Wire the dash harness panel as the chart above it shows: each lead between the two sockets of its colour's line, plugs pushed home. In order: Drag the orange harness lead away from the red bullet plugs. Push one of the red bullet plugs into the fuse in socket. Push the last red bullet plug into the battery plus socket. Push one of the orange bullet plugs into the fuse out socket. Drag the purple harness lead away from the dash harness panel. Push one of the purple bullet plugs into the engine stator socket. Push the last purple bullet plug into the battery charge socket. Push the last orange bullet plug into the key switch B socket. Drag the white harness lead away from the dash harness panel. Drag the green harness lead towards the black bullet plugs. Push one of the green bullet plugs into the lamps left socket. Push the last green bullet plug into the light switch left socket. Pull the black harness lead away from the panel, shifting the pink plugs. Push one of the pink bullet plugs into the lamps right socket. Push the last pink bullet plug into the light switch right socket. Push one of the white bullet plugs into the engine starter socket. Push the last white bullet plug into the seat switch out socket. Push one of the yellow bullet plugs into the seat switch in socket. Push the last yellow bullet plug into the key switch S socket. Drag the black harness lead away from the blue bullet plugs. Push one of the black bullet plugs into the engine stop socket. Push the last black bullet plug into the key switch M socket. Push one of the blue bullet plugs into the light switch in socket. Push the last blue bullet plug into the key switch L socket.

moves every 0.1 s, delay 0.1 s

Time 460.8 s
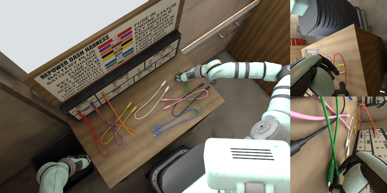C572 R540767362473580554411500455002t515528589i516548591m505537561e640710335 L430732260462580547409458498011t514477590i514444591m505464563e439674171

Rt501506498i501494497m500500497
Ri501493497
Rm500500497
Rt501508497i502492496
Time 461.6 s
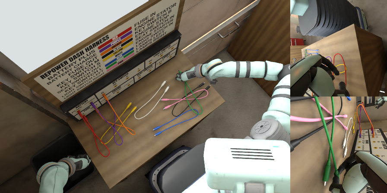C572 R540764362473580554411500455001t515528590i515547592m505537555e640708335 L430732260462580547409458498011t514477590i514444591m505464563e439674171

R485473495500495499500
R472478493499491499500
R467494495498490500500
R468509500498491500500
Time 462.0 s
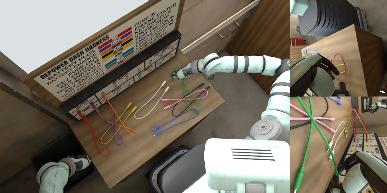C572 R532754360469581551415501447002t515528591i515547592m505538553e636704339 L430732260462580547409458498011t514477590i514444591m505464563e439674171

R475512509499495500500
R483507514500498500500
R490503512
R494501508
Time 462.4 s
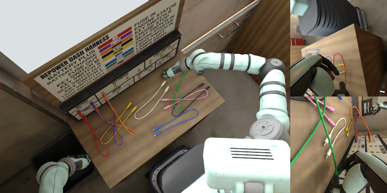C572 R522759363466582547419500441002t515528591i515547592m505538553e625711342 L429732260462580547409458498011t514477590i514444591m505464563e439674171

R498500503
hold
R501498500
hold
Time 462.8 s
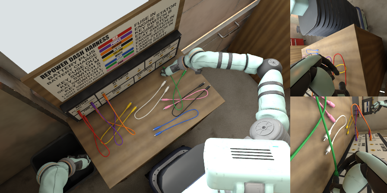C572 R520760366466581547419500441002t515528591i515547592m505538553e622712343 L430732260462580547409458498011t514477590i514444591m505464563e439674171

R501498500501500501500
R500498500506500504500
R500497500510500507500
R500497500512500509500
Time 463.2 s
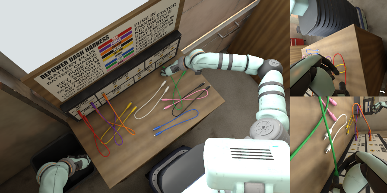C572 R520759366463577552419501441002t515528591i515547592m505538553e623712342 L430732260462580547409458498011t514477590i514444591m505464563e439674171

R499497500512500509500
R499497500507500506500
hold
R501499499501500500500
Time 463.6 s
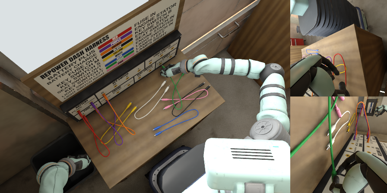C572 R519758367455566561419500441001t515529591i516546592m505538553e626716340 L430732260462580547409458498011t514477590i514444591m505464563e439674171

R501499499
hold
hold
R499497500497501498500
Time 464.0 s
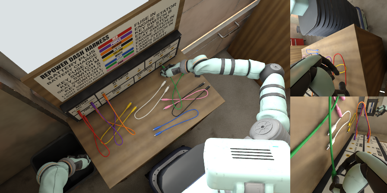C572 R519758367456565561419501441001t515529591i516546592m505538553e627716340 L430732260462580547409458498011t514477590i514444591m505464563e439674171

R497495501495501497500
R497495502t502514492i503488492
R499497502
R500498501
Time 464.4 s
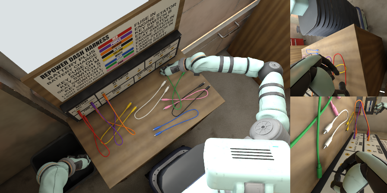C572 R518757368458569559419500442000t515533588i517541589m505538553e625715341 L430732260462580547409458498011t514477590i514444591m505464563e439674171

Rt502515491i503486491
hold
R501499499t502514491i503487491
R502501499498503499500t501508495i501495495m500500502
R503502499496505497500t500496499i499508500m500499504
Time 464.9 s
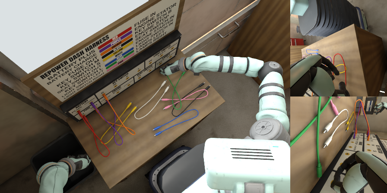C572 R518757368459570559418500442000t515533590i516541590m505538553e624715341 L430732260462580547409458498011t514477590i514444591m505464563e439674171

R503503498494506496500t499489502i498516501m500498507
R503505498493507496500t499488503m500499507
R504505498493508497500t499491501
R504503498495507497500m500501503
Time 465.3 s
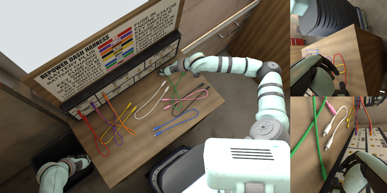C572 R519760368468577555413500451009t514524591i515555591m505536560e623715341 L430732260462580547409458498011t514477590i514444591m505464563e439674171

R503501499497503498500t500499499
hold
Rt501501500i500499500
hold
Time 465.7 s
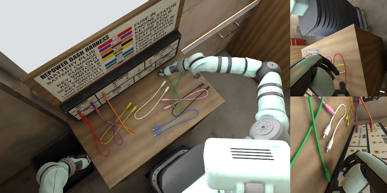C572 R520761367473580553411500455012t514522590i515557591m505537562e623715341 L430732260462580547409458498011t514477590i514444591m505464563e439674171

R501500499t500501500
R501504499500500502500
R501507499499500503500
R501509499
R501510499
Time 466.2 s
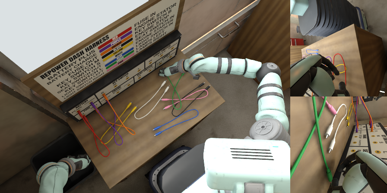C572 R520763367471580553411498455011t514523590i515556591m505537562e623717341 L430732260462580547409458498011t514477590i514444591m505464563e439674171

R500508499500500501500
R500506499
R501504499
R501502499
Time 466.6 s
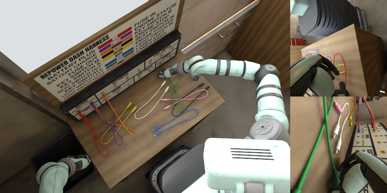C572 R520767367470580553411496455011t514523590i515556591m505537562e623719340 L430732260462580547409458498011t514477590i514444591m505464563e439674171

hold
hold
hold
Rt501504501i500495501
hold
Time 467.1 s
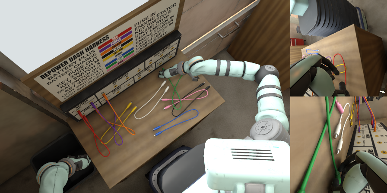C572 R520768367470579553411496455011t513523590i515556591m505537562e623720340 L430732260462580547409458498011t514477590i514444591m505464563e439674171

hold
Ri501494500
Rt501502500
Ri501494500
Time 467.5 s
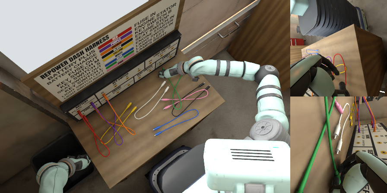C572 R520768367470579553411496455005t514527591i515552592m505537562e623720340 L430732260462580547409458498011t514477590i514444591m505464563e439674171

Rt501502500i501494500
Rt501503500
Rt501500499i501498499
Rt501503498i501496497m500500498
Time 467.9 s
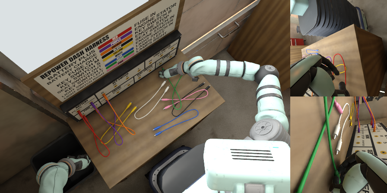C572 R519767367470579553411496455002t514528591i515548593m505537562e623720340 L429732260462580547409458498011t514477590i514444591m505464563e439674171

Rt501505496i501494495m500500497
Ri501494497
Rt501506497i501493497m500500497
Rt501506498
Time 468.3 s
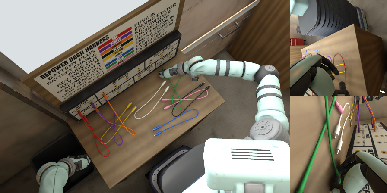C572 R520768367470579553411496455002t514528589i515548591m505537560e623720340 L430732260462580547409458498011t514477590i514444591m505464563e439674171

R502501500m500500497
hold
hold
Rm500500498
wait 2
R503497499t501508496i501492496m500501498
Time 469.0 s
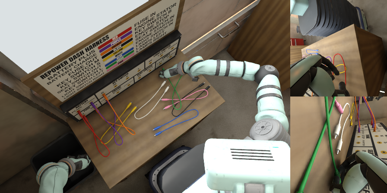C572 R520768367470579553411496455002t514528590i515548591m505537555e623720340 L430732260462580547409458498011t514477590i514444591m505464563e439674171

R503494499500499499500t502513494i503487493
R503488498500497497500t502515493i503486492
R503485496501496493500t502510496i502490495m500500499
R502486496502494489500t501508496i501493496
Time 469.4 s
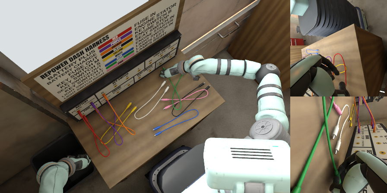C572 R521766367471580552412498453002t514528590i515547592m505538553e623717341 L430732260462580547409458498011t514477590i514444591m505464563e439674171

R501489497502492487500
R501491498502493487500t501509495i502491494
R501493498502494490500t501511494i502490493
R499495500501496494500t502513493i503488492
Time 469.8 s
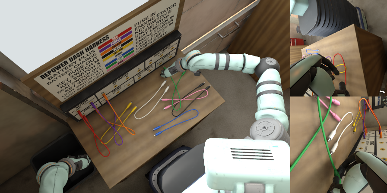C572 R521761365480583552418515444002t514528590i515547592m506538553e619710344 L430732260462580547409458498011t514477590i514444591m505464563e439674171

R498496502501499497500t502508496i501492495
R499497502t502506497i499493496
Rt502507497
hold
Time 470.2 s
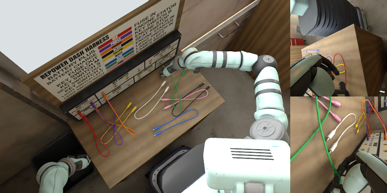C572 R521760366483583553421521442001t514529590i516547592m506538553e616709345 L430732260462580547409458498011t514477590i514444591m505464563e439674171

hold
R498497501498501499500
R495496502497501498500
R495497502
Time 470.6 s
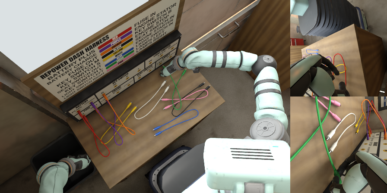C572 R520760366484584552421521442002t515528590i515547592m506538553e615708345 L430732260462580547409458498011t514477590i514444591m505464563e439674171

R497498503
R498498503
R499498503
R499498503
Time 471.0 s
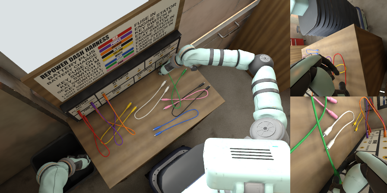C572 R518759368485585551421521442002t515528590i515547592m506538553e613708346 L430732260462580547409458498011t514477590i514444591m505464563e439674171

R499498503
R499499502t501510495i502491495
Rt501511494i502490494
Rt501513493i502488492
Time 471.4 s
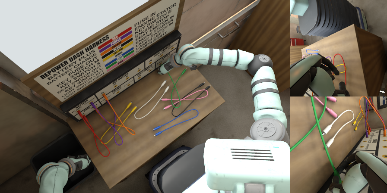C572 R518759369485585551421521442002t515528590i515547592m506538553e612709346 L430732260462580547409458498011t514477590i514444591m505464563e439674171

Rt500514492i501487491
Rt500516491i501486490
Rt501516491i502485490
R499498501
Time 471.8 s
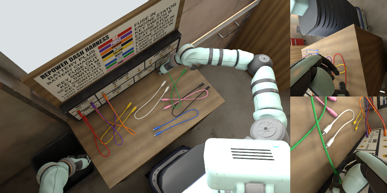C572 R518759369485585551421521442001t515529590i517547592m506538553e612709346 L430732260462580547409458498011t514477590i514444591m505464563e439674171

R498497503
R499497504
R499498505
R499498506500501500500
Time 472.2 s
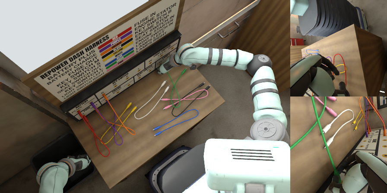C572 R517759369485585551421521442001t516529590i516547592m506538553e611709346 L430732260462580547409458498011t514477590i514444591m505464563e439674171

R499498506
R499498507
R498498507
R498499507
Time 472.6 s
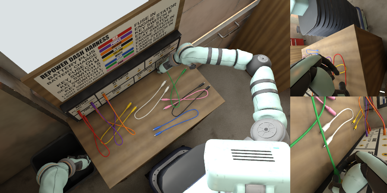C572 R517759370486585551421521442001t517529590i516548592m506538553e610709346 L430732259462580547409458498011t514477590i514444591m505464563e439674171

R498499507
Ri503484488
hold
hold
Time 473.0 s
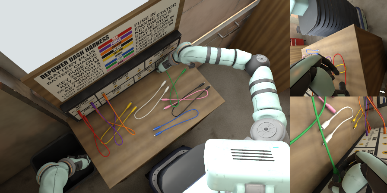C572 R516759371486585551421521442001t518529590i516548592m506538553e609709346 L430732260462580547409458498011t514477590i514444591m505464563e439674171

hold
R501498502t498508496i501491495
R502498501t499500500i500499500
Rt500499500i500501500
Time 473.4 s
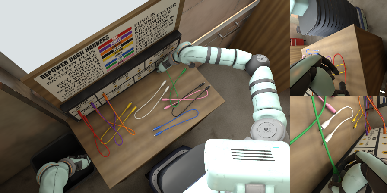C572 R516759371486585551421521443001t518529590i516548592m506538553e609709346 L430732260462580547409458498011t514477590i514444591m505464563e439674171

R502498500t500498500i499502500
R503495497t500497500
R505491492t500497500i500502499
R509483485500502500500t498495500i499507499m500499504
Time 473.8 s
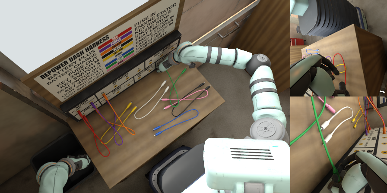C572 R516759371486585551421521443003t518528590i516550592m506538553e610708346 L429732260462580547409458498011t514477590i514444591m505464563e439674171

R513479481500505501500t498497501i499506500m500500505
R515483486500512503500t498498501i499504500m500500505
R517490493500519504500t498499501m500500505
R518496498500523504500m500500504
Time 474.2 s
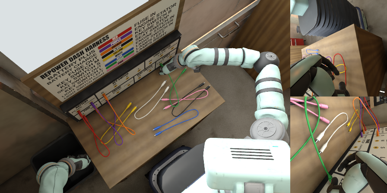C572 R521751365489584553415520451010t516524590i515556592m506537557e617704346 L430732260462580547409458498011t514477590i514444591m505464563e439674171

R517499501500524505500m500499504
R516500502501525505500
R517500502502525504500
R517500502503525504500
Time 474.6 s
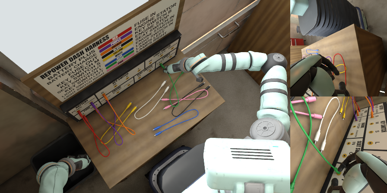C572 R529751365503584555402513485011t515523591i515556592m506536562e623704344 L430732260462580547409458498011t514477590i514444591m505464563e439674171

R517500502503526504500
R517500502503527504500
R518501502504528504500
R518501503505527503500
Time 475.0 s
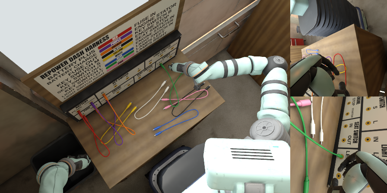C572 R536751366517582554402508519011t515523591i515556592m506536562e625707343 L430732260462580547409458498011t514477590i514444591m505464563e439674171

R516503502504525502500
R513511501503520501500
R509519500502513500500
R505518500501507500500
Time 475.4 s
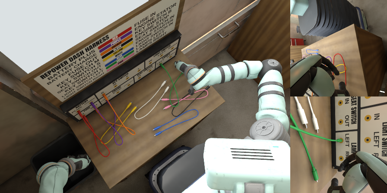C572 R544754367535580548418501558011t515523591i515556592m506536562e622713342 L430732260462580547409458498011t514477590i514444591m505464563e439674171

R502512500
R501506499
hold
hold
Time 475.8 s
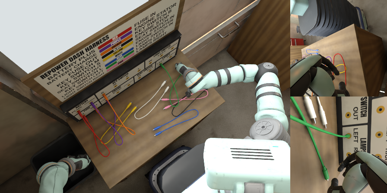C572 R545760367538580547422500563011t515523591i515556592m506536562e621717341 L430732260462580547409458498011t514477590i514444591m505464563e439674171

R500503498
R499508498501499501500
R499511498
R500512498
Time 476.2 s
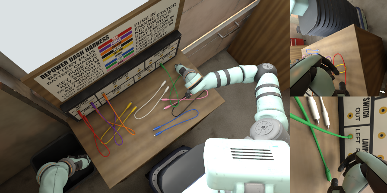C572 R545762367538580547422500562011t515523591i515556592m506536562e621719341 L430732260462580547409458498011t514477590i514444591m505464563e439674171

R501509499
R501506499
R501504499
R501502500
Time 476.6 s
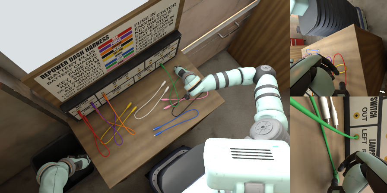C572 R545767367537580548421499562011t515523591i515556592m506536562e621721340 L430732260462580547409458498011t514477590i514444591m505464563e439674171

R501501500
hold
hold
Rt500505500i500495500
hold
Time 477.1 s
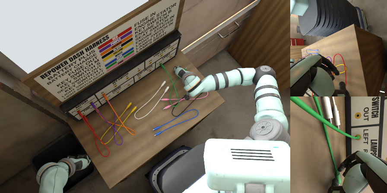C572 R545768367537580548421499562010t514523590i515556591m506536562e621721340 L430732260462580547409458498011t514477590i514444591m505464563e439674171

hold
Ri501495500
hold
Ri501495500
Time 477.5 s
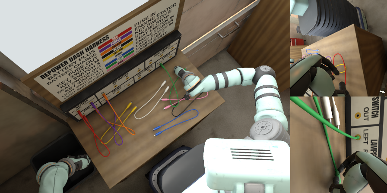C572 R544768367537580548421499562004t514528590i515552591m506536562e620721340 L429732260462580547409458498011t514477590i514444591m505464563e439674171

Rt500501500i500495500
Rt501503500i499500500
Rt501501499i500499499
Rt501503498i501497498m500500498
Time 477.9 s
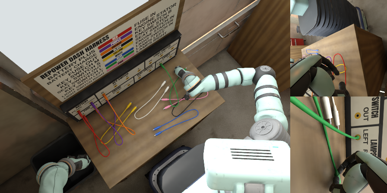C572 R544768367537580548421499562002t514528591i515549592m506536562e620721340 L429732260462580547409458498011t514477590i514444591m505464563e439674171

Rt501505497i501494497m500500497
hold
Rt501505498i501493498m500500497
Rm500500497
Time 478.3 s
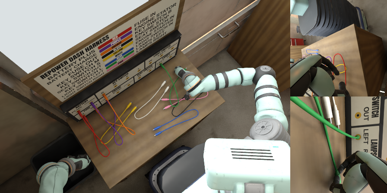C572 R545768367537580548421499562001t514529590i515549591m506536560e621721340 L430732260462580547409458498011t514477590i514444591m505464563e439674171

hold
Rt501506497i501493497m500500497
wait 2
Rm500500498
hold
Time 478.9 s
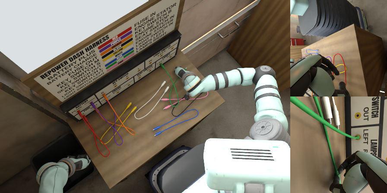C572 R545768367537580548421499562001t514529590i515548591m506536554e621721340 L430732260462580547409458498011t514477590i514444591m505464563e439674171

hold
R501496499t501511495i502489494m500501499
R501489499t502516491i503485490
R501478500500499499500t502515492i502486491
R500470499499497498500t502511495i500489494m500501499
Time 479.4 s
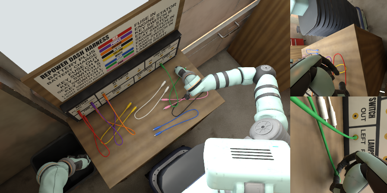C572 R545765367537580548421499562001t514529590i517548592m506537553e621721340 L430732260462580547409458498011t514477590i514444591m505464563e439674171

R496463497497491497500t502508497i500492496e501475509
R493461495495484495500
R492470495494480492500t502510495i502490494
R491481495494478491500t502512494i502489493
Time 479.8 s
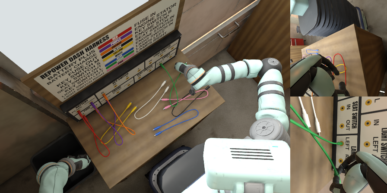C572 R542750365533580550412507547002t514529591i516548592m506538552e622711343 L430732260462580547409458498011t514477590i514444591m505464563e439674171

R490488494494478490500t502513493i503487492
R490492494495477490500t502515491i503486490
R490494494496477490500t502516490i502484489
R490494494497477489500t503517489i504484488
